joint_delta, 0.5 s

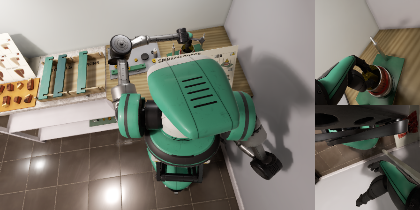R joints -41 34 -21 142 0 -110 1, 37 -255 725, -67 -58 -46, 40 23 -89, 96, tips 15 -12 123, 21 106 124, 4 106 125, -13 107 122, -28 104 102. L joints 116 15 -113 88 72 -51 68, 583 -56 955, 3 -3 -100, -96 28 -4, 23, tips 16 -28 124, 23 -67 126, 6 -65 125, -10 -43 56, -22 -41 51. Torso joints 234. Base. Camera -177 43 1778, 39 9 -91, 4 -100 -8

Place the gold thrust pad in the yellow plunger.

L506504506502508494493511t499505500i500496499m500494500r500502508l501502507 B500500500
